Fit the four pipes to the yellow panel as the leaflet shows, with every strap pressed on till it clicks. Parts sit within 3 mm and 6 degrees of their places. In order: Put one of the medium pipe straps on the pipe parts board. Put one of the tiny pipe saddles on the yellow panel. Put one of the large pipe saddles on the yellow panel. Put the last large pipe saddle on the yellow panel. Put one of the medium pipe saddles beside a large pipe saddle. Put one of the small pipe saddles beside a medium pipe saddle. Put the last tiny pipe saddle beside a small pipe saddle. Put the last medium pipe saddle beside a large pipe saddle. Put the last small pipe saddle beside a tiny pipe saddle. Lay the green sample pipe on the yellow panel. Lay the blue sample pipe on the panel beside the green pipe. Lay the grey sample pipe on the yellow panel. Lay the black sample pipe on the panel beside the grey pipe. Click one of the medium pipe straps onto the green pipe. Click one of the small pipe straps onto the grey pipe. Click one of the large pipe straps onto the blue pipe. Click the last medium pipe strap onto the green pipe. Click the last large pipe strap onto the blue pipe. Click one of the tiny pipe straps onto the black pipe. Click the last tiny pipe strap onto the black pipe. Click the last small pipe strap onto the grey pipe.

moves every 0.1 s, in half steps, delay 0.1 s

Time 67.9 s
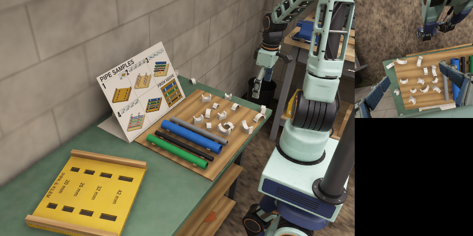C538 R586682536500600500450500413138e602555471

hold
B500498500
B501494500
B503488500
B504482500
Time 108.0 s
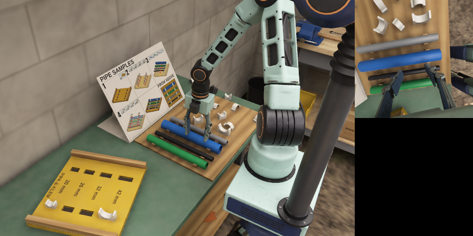C538 R524713504499600499587501451068e567571482

R585502570502508498500
R584504565502508498500
R581506559500508500500
R572508553500506500500
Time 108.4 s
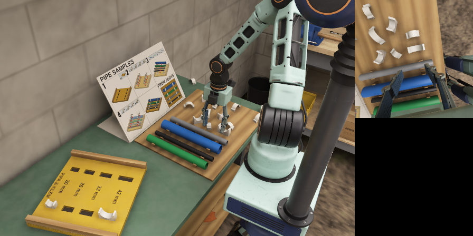C538 R542714519499600500584500446068e580573485

R556510540500504498500
R536510526502504498500
R516508511
R506502503
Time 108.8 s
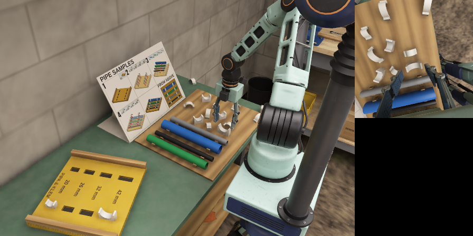C538 R552716527499600500582500443068e588577487

hold
hold
R498514500
R498528500
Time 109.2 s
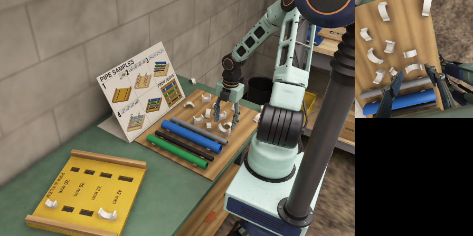C538 R553717527499600500582501443068e588577486

R500536500
R500534500
R500528500
R500520500
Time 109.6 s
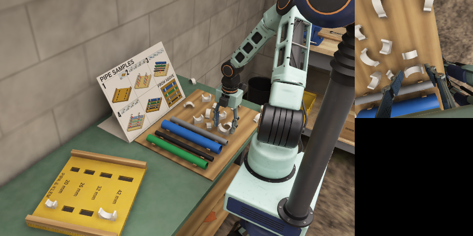C538 R552724527499600500582500443068e586580491

R500510500
hold
hold
R500500500500500500476
hold
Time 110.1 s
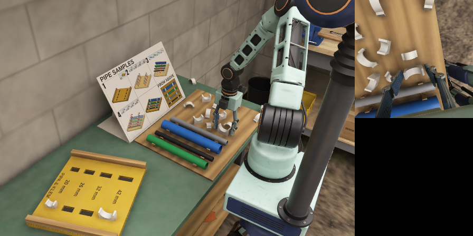C538 R552726527499600500582501443068e585582492

hold
hold
hold
hold
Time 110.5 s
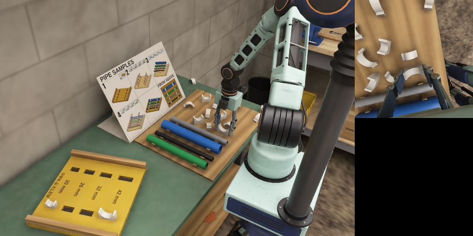C538 R552726527499600500582501443053e585582492

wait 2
R498476498
R491454492500498500500e513474474
R468444476500496500500
R442450462498494500500
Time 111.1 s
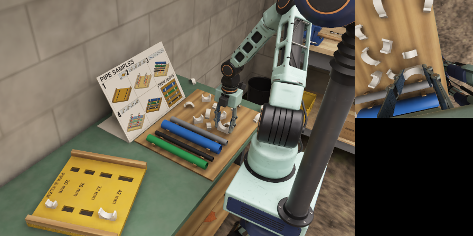C538 R552721526499600500583501444053e586579489

R422462448498492500500
R413474440498490500500
R410482436500490500500
R410488436500490500500
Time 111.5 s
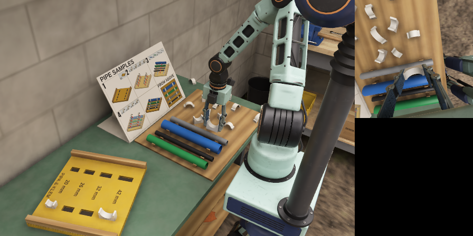C538 R537712516500600500586500448053e578572483

R408494435500488502500
R408496435498488502500
R410498436498490502500
R411500438500490500500
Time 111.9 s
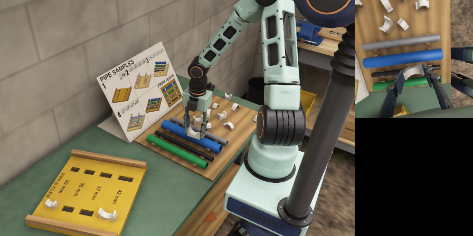C538 R517710501500600500590500456053e565569481

R409500438500490500500
R408500435500490502500e441512498
R410502436500490502500
R410502436500488502500
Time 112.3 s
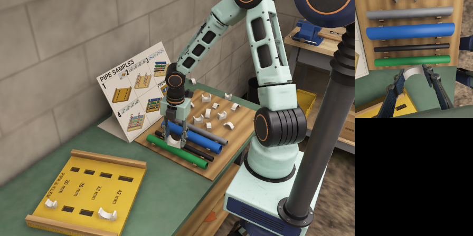C538 R497710487500600500593500463053e551571480

R409504438500490500500
R410506436498490500500
R410508436500490502500
R409512438500490502500
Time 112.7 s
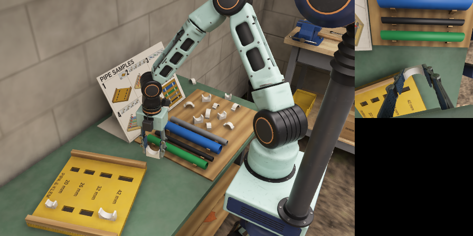C538 R478711473501600500595499470053e535575478

R417520441500490502500
R428528449500490502500
R448534463
R468536476500496502500
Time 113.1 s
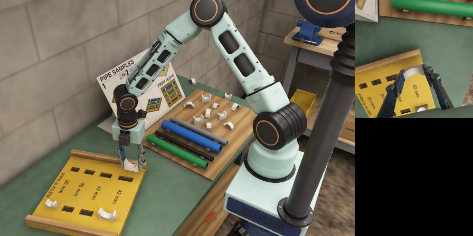C538 R460716459501600500597499477053e520583475

R485522491
hold
R500498500
hold
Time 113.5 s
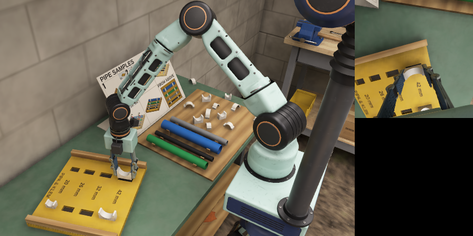C538 R456721456500600499598500479053e515588474

R500502500
R498506500
R498512500
R500512500
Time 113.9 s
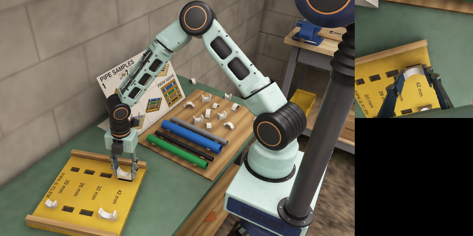C538 R456721456500600499598500479053e515588474

R500508500
R500506500
R500508500
R500510500
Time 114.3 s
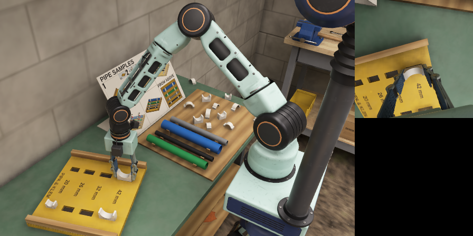C538 R456723456500600499598500479053e513589474

R500512500
R500510500
hold
hold
